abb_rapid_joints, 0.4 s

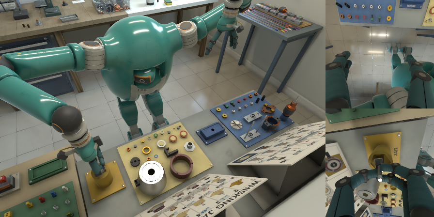R joints 122 99 -96 113 -76 71 40, 485 -341 101, 14 11 -98, -99 5 -13, 0, tips 0 -10 130, 12 9 132, -12 0 128. L joints 109 116 -36 134 -42 109 -31, 258 314 274, 0 0 -100, 0 -100 0, 126, tips 0 75 145, 12 -74 147, -12 -74 147. Torso joints 387. Base. Camera 849 -295 709, -61 32 -72, 46 89 1
T_ROB_R: MoveAbsJ [121.6,98.9,-95.6,112.8,-76.3,70.7,39.9], vmax, fine, tool0;
T_ROB_R: g_MoveTo 0.0;
T_ROB_R: Set_thumb [0.0,-9.9,129.7];
T_ROB_R: Set_index [11.5,8.6,131.7];
T_ROB_R: Set_middle [-11.5,0.2,128.3];
T_ROB_L: MoveAbsJ [108.9,115.9,-36.0,134.2,-42.0,108.6,-31.3], vmax, fine, tool0;
T_ROB_L: g_MoveTo 126.1;
T_ROB_L: Set_thumb [0.0,75.1,145.4];
T_ROB_L: Set_index [11.5,-74.0,146.6];
T_ROB_L: Set_middle [-11.5,-74.0,146.6];
Set_torso [386.5];
Set_base [0.0,0.0,0.0];

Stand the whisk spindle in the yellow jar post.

T_ROB_R: MoveAbsJ [120.3,98.3,-95.9,112.0,-75.5,69.9,37.1], vmax, fine, tool0;
T_ROB_R: g_MoveTo 0.5;
T_ROB_R: Set_thumb [0.0,-3.7,125.5];
T_ROB_R: Set_index [11.5,-1.4,125.7];
T_ROB_R: Set_middle [-11.5,-0.7,127.9];
